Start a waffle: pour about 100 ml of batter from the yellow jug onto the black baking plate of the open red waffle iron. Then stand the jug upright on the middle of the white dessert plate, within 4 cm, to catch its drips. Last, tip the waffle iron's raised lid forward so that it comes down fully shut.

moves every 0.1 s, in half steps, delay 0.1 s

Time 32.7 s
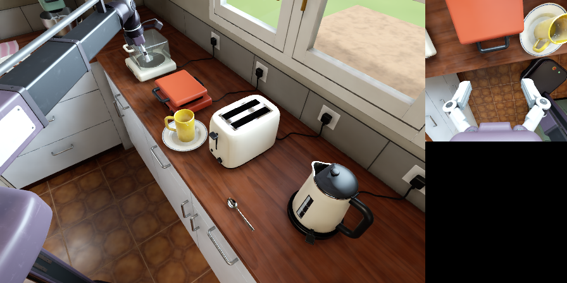C549 R435628471514599507546500411070e425580442

hold
hold
hold
hold
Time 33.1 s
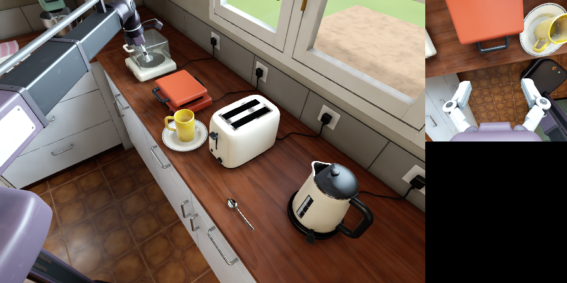C549 R435628471514599507546500411070e425580442

hold
hold
hold
hold
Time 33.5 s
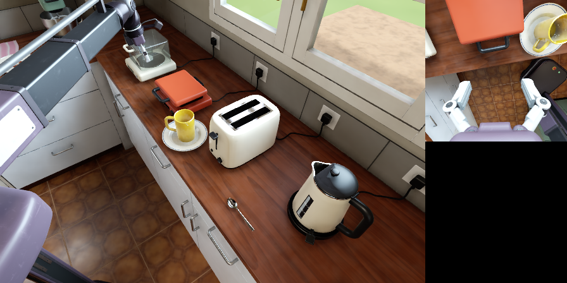C549 R435628471514599507546500411070e425580442

hold
hold
hold
hold
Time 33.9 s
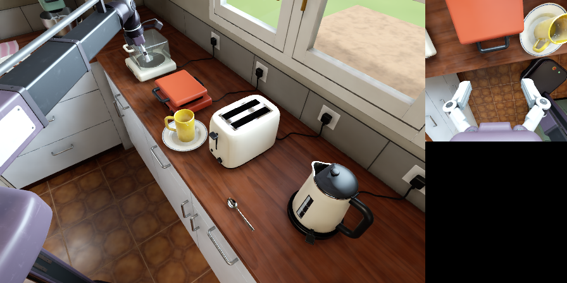C549 R435628471514599507546500411070e425580442

done
